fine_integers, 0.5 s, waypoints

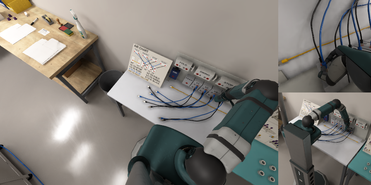R 657 -203 950, 49 -62 -61, -8 67 -74, 2, tips 19 35 106, 18 58 107, 6 45 63. Base. Camera -6 204 1846, 38 22 -90, 50 -86 0
65733,-20333,94992,-3801,24568,-10654,170,1885,3504,10628,1828,5819,10742,649,4529,6280,0,0,0

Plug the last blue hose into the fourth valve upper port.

66142,-20357,95219,-3801,24566,-10653,0,1834,4307,10226,2020,4914,10247,654,4448,6238,-8,0,0
